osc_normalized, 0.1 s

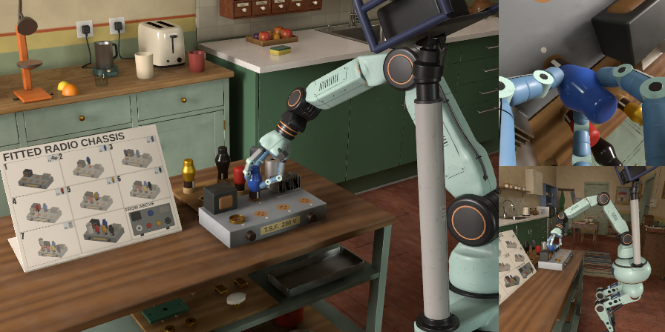R 534 233 114, 20 50 -84, 79 43 45, 36, tips 0 -28 145, 22 11 145, -22 12 145. Base. Camera -838 1166 854, 77 -51 -39, -55 -83 0

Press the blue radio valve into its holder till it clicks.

[-0.001, -0.002, -0.002, 0.000, 0.000, 0.000, 0.69, 0.000, 0.000, 0.000, 0.000, 0.000, 0.000, 0.000, 0.000, 0.000, 0.000, 0.000, 0.000]
